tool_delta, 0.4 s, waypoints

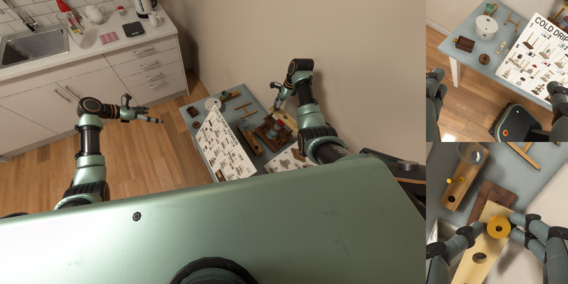R 352 624 514, 0 100 0, 43 0 90, 34, tips 0 -26 146, 12 24 146, -12 25 146. L -298 576 416, 65 67 37, 69 -31 -65, 126, tips 0 75 145, 12 -74 147, -12 -74 147. Base. Camera 890, 0 90 43, 100 0 0

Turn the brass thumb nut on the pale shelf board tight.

R498501500500500393499t500500499i500501500m500500500 L500500500 B500500500
